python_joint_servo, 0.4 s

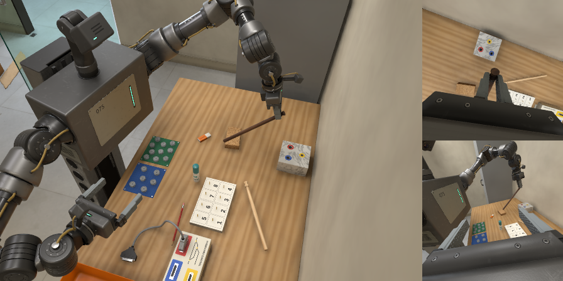R joints 30 71 -3 126 -42 53 -100, 370 -255 392, -6 99 -13, 100 7 7, 110. L joints 131 32 -126 98 -71 17 -10, 589 317 303, 26 9 -96, 34 -94 0, 15. Torso joints 693. Base. Camera 826 -547 1145, -34 57 -75, 86 51 0
right.servo_j([0.521, 1.234, -0.044, 2.195, -0.732, 0.918, -1.743])
right.gripper.move(0.110)
left.servo_j([2.293, 0.567, -2.193, 1.708, -1.246, 0.290, -0.174])
left.gripper.move(0.015)
torso.move(0.693)
base.move(0.000, 0.000, 0.000)

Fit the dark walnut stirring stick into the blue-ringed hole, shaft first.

right.servo_j([0.522, 1.234, -0.045, 2.195, -0.732, 0.917, -1.743])
left.servo_j([2.367, 0.609, -2.184, 1.863, -1.218, -0.019, -0.111])
left.gripper.move(0.000)
